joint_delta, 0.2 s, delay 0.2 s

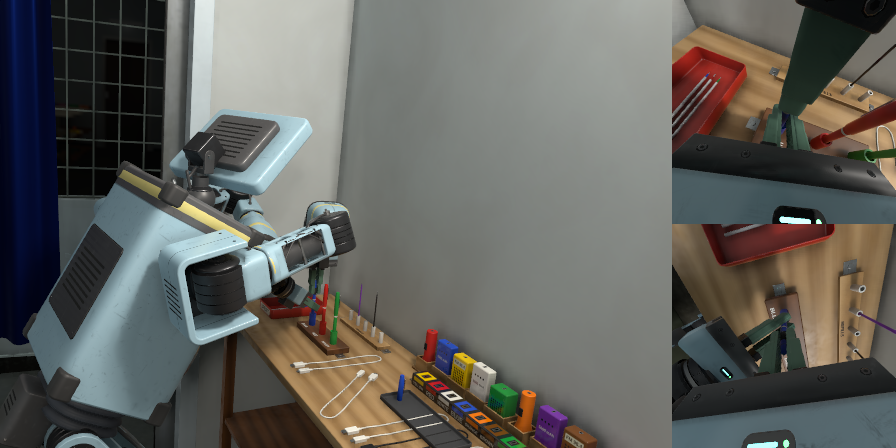R joints 131 -10 -105 59 -71 82 164, 536 103 130, 0 1 -100, 99 -13 0, 9. L joints 133 21 -128 124 28 -81 125, 537 104 77, 83 4 -56, 4 -100 -1, 9. Torso joints 378. Base. Camera -399 -1254 678, 58 79 -21, 82 -57 9

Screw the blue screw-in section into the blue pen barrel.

R499499501497499501489515 L500500499499502500499491 B500500500
